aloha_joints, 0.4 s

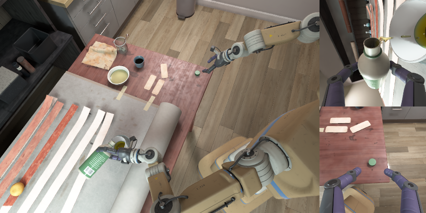R joints 103 -6 -116 68 -45 -4 -132, 549 39 100, 49 29 -82, 52 -86 0, 52, tips 0 -34 146, 0 34 147. L joints 41 92 -85 108 33 -64 89, 389 711 140, 60 76 -25, -23 -13 -96, 59, tips 0 41 146, 0 -35 146. Torso joints 569. Camera 51 542 1022, 41 -16 -90, -50 -86 -7
[0.722, 1.613, -1.483, 1.889, 0.570, -1.112, 1.549, 0.47, 0.000, 0.041, 0.146, 0.000, -0.035, 0.146, 1.792, -0.110, -2.018, 1.189, -0.782, -0.076, -2.302, 0.41, 0.000, -0.034, 0.146, 0.000, 0.034, 0.147, 0.569]

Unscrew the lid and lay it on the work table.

[0.715, 1.606, -1.487, 1.886, 0.610, -1.117, 1.504, 0.35, 0.000, 0.015, 0.140, 0.000, 0.001, 0.134, 1.792, -0.110, -2.018, 1.189, -0.782, -0.077, -2.302, 0.41, 0.000, -0.035, 0.146, 0.000, 0.034, 0.147, 0.569]
